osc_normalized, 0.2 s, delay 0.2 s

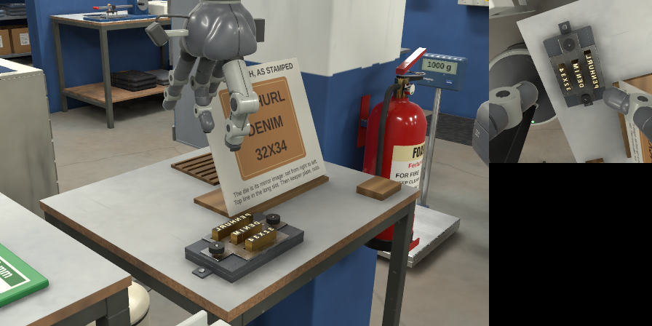R 541 38 221, 1 0 -100, 57 -82 0, 64, tips 0 -44 170, 30 125 157, 0 43 172, -30 124 157. Base. Camera 418 760 446, 11 -93 -35, -99 -12 1

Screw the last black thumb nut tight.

[0.000, 0.000, 0.000, 0.000, 0.000, 0.000, 0.17, 0.000, 0.000, 0.000, 0.000, 0.000, 0.000, 0.000, 0.000, 0.000, 0.000, 0.000, 0.000, 0.000, 0.000, 0.000]
